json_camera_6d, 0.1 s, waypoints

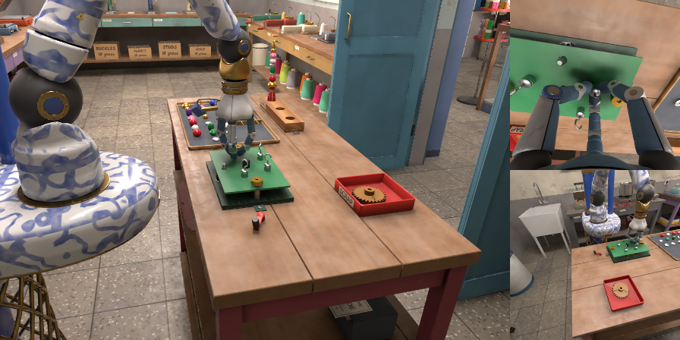R -49 -45 985, -2 90 44, 12 -43 89, 8, tips 0 -13 144, 10 8 144, -10 5 144. Base. Camera 1300, 2 -90 -44
{"arm": {"position": [-0.049, -0.045, 0.985], "rotation": [-0.992, -0.072, 0.104, 0.125, -0.433, 0.893], "gripper": 0.008, "thumb": [0.000, -0.013, 0.144], "index": [0.010, 0.008, 0.144], "middle": [-0.010, 0.005, 0.144]}, "base": [0.000, 0.000, 0.000]}

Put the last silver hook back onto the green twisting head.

{"arm": {"position": [-0.050, -0.038, 0.989], "rotation": [-0.992, -0.075, 0.103, 0.125, -0.437, 0.891], "gripper": 0.032, "thumb": [0.000, 0.017, 0.122], "index": [-0.025, -0.014, 0.110], "middle": [0.024, -0.015, 0.110]}, "base": [0.000, 0.000, 0.000]}
